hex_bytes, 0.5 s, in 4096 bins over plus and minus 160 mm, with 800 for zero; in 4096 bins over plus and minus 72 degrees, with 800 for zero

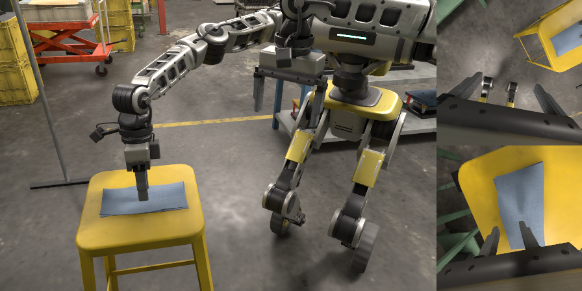R -167 469 581, 3 99 -17, -18 17 97, 42. L 135 284 597, 0 100 0, -83 0 56, 110. Camera 1168, 0 52 86, 100 0 0

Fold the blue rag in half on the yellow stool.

80181B3EE8008008000238007FF800800800800000
